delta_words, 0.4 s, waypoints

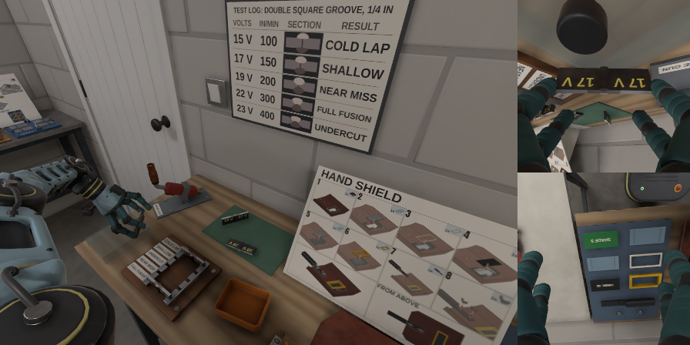R 440 293 -166, 0 100 0, -77 0 64, 112, tips 19 -66 131, 19 66 131, -19 66 131, -19 -66 131. L -356 519 546, 59 80 9, -14 0 99, 85, tips 18 51 131, 19 -51 131, -19 -39 132, -19 39 132. Base. Head 40 33. Camera 1409, 0 55 84, 100 0 0

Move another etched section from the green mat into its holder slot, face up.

R right 0 L right 2 down 1 away 1 close 14t500496501i500507501m500496500r500504500
